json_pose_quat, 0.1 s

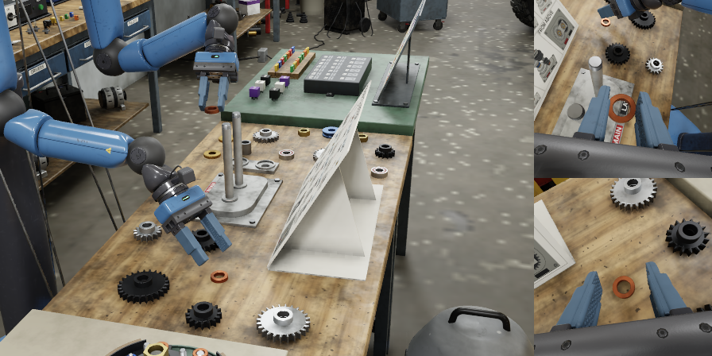R 536 -288 63, 67 -29 -68, -40 -92 0, 54. L 425 49 230, 9 -72 -69, -99 -13 0, 32. Base. Camera 941 -1332 734, -25 87 -43, 96 26 -2
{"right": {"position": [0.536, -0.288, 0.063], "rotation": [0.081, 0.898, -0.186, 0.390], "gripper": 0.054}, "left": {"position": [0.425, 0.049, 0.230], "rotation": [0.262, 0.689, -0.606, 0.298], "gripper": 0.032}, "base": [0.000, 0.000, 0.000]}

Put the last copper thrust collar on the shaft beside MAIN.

{"right": {"position": [0.536, -0.288, 0.062]}, "left": {"position": [0.465, 0.062, 0.241], "rotation": [0.263, 0.689, -0.606, 0.299], "gripper": 0.000}}
